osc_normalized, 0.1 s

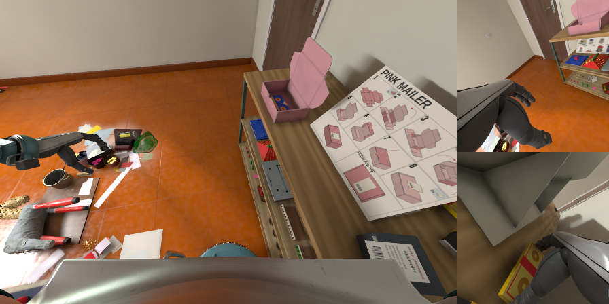R 315 -705 800, 6 -21 -98, 96 28 0, 96, tips 16 -20 119, 21 111 122, 4 110 124. L 416 412 881, -2 -21 -98, -100 9 0, 68, tips 15 -5 124, 21 -89 125, 4 -89 125. Base. Head 0 56. Camera 159 0 1299, 56 0 -83, 0 -100 0

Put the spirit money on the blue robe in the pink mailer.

[-0.141, -0.008, 0.038, 0.012, 0.007, 0.001, -1.00, 0.000, 0.000, 0.000, 0.000, 0.000, 0.000, 0.000, 0.000, 0.000, 0.000, 0.000, 0.000, 0.000, 0.000, 0.000, -0.43, 0.000, 0.000, 0.000, 0.000, 0.000, 0.000, 0.000, 0.000, 0.000, 0.000, 0.000, 0.000, 0.000, 0.000]
